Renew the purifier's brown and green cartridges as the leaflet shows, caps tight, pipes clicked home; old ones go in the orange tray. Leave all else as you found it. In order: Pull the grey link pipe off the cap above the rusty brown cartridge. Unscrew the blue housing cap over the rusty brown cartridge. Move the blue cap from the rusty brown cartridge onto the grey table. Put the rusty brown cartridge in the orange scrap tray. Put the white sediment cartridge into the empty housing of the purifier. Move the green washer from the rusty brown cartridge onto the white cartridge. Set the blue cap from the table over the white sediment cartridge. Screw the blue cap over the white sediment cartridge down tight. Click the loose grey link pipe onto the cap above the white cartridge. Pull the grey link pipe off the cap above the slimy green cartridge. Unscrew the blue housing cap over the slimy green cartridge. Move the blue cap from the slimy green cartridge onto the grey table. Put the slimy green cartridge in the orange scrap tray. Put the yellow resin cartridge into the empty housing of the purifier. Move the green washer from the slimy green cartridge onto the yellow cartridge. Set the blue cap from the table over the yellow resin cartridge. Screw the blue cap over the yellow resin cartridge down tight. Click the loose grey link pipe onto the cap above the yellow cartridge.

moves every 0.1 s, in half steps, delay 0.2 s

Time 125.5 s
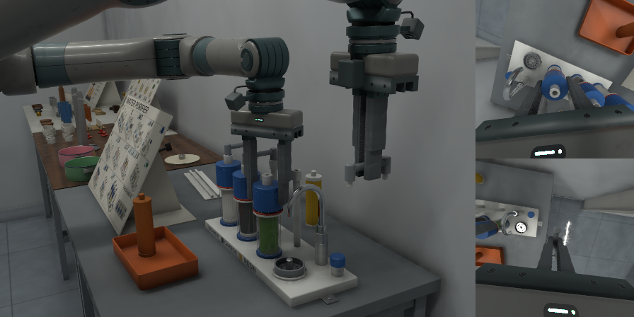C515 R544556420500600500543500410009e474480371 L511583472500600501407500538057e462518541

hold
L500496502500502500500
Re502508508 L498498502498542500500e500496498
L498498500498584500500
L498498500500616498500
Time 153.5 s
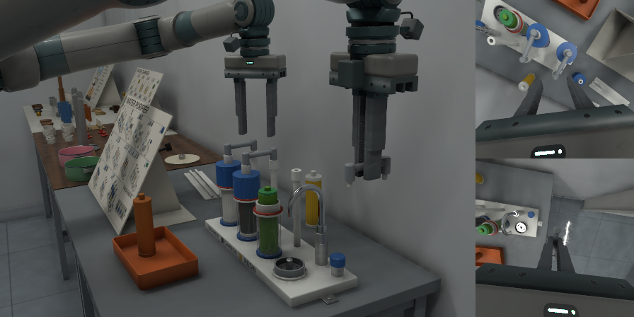C515 R544556420500600500543500410009e474480371 L510560516500600500412500548059e447505569

L504494366500518500497
L496508366500516498500e544498407
L490524372500516498497
L487538383500516498500
L488554405500514500500
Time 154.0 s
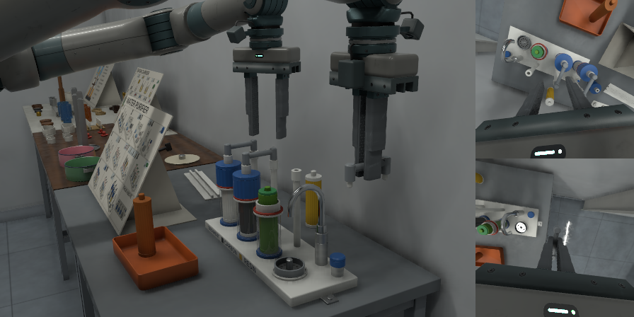C515 R544556420500600500543500410009e474480371 L512558488500600501419499558050e457504549

L490568435
L494574462
L497574484
L496568496
L498560500498500498500
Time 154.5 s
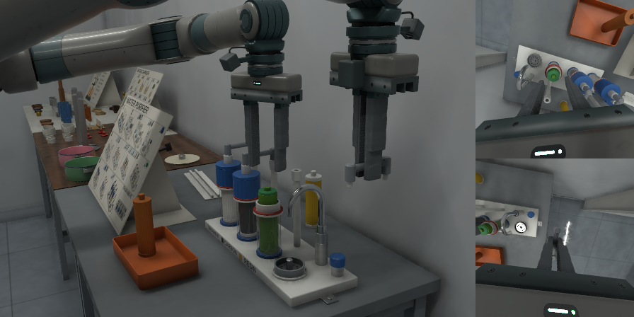C515 R544556420500600500543500410009e474480371 L511571472500600501423499564050e462511540

L498548500
L498536500e502520498
L498522502
L496510502
hold
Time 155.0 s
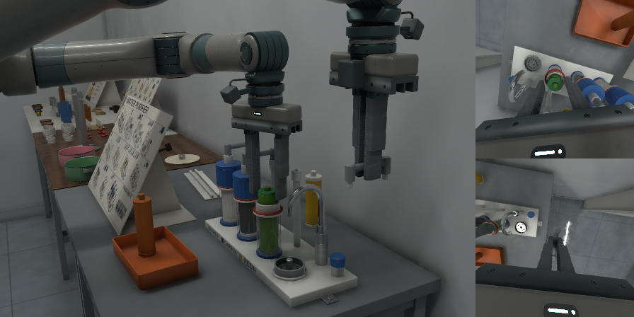C515 R544556420500600500543500410009e474480371 L511582471500600500423500564050e462517541

hold
L498498500500500500492
hold
hold
L498498500500500500492
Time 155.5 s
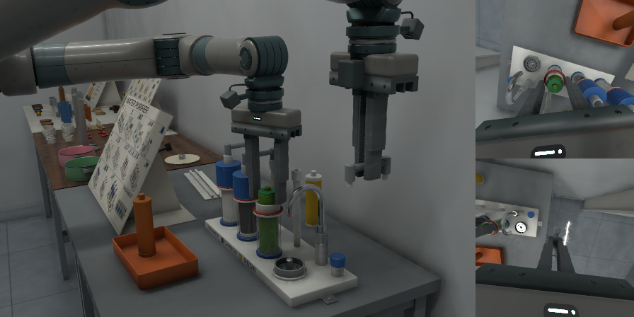C515 R544556420500600500543500410009e474480371 L511583472500600500423500564042e462517541

hold
L498498502500500500492
hold
L498498502500500500492
hold
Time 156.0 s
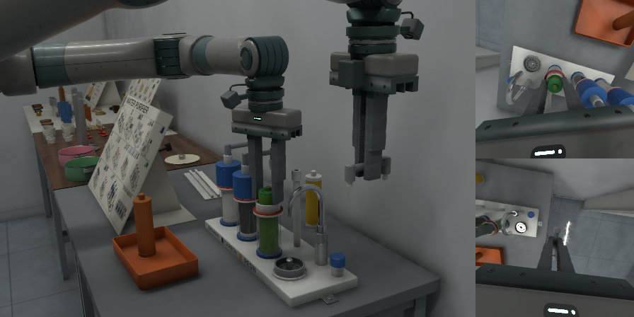C515 R544556420500600500543500410009e474480371 L511583472500600500423500564036e462517541

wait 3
L496500502
hold
hold
L496494502
L496486502
L498470502
L498452500
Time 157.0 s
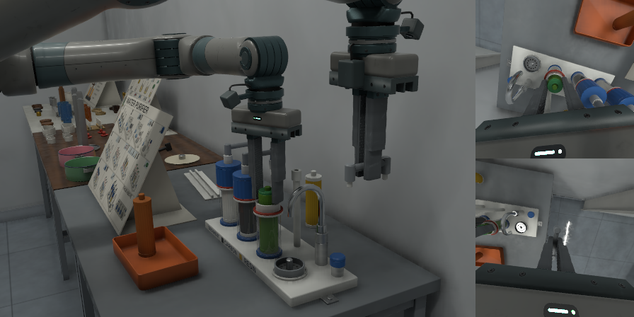C515 R544556420500600500543500410009e474480371 L511583472500600500423500564036e461517541

L498430500
L498410502
L498396500
L496388500e497436486
L492394501e495438488
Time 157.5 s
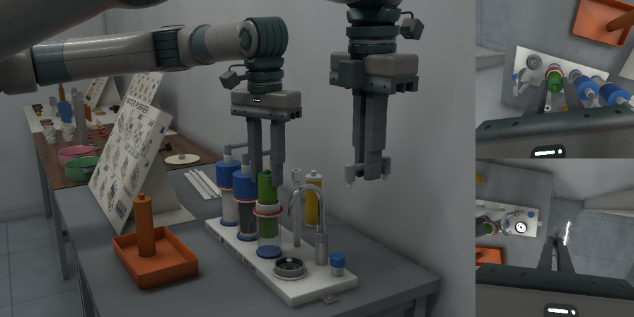C515 R544556420500600500543500410009e474480371 L511570472500600500423500564036e461509541

L486406499500502500500
L466436498500514500500
L441464494500526500500
L413496491500534500500
L393518491500538500500
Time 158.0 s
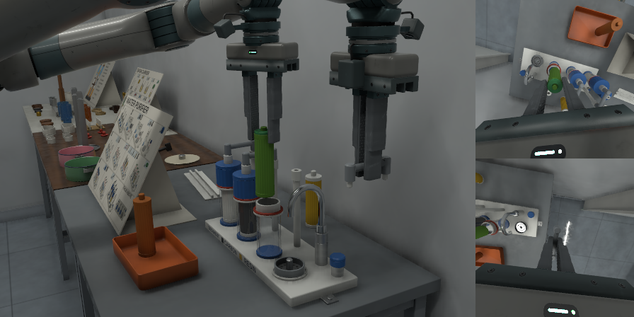C515 R544556420500600500543500410009e474480371 L508552471500600500426500567036e460499541

L379534490500538502500e490524539
L373544488500540502500e492528535
L371550486500540502500e494528528
L371554486500538502500
L375558486500538502500
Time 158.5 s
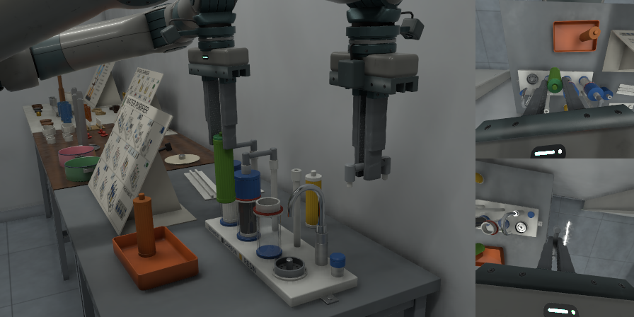C515 R544556420500600500543500410009e474480371 L485557469501600501447500585036e458503549

L381562487500538504500
L401564490500536502500
L423562493500532502500
L450552495
L472538496498510502500
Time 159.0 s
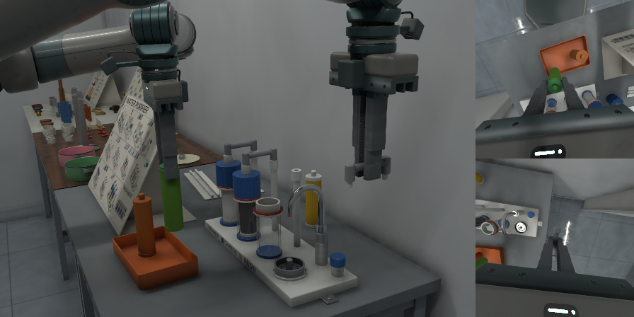C515 R544556420500600500543500410009e474480371 L462570466501600501472500596036e458511550

L486522499
hold
hold
hold
hold
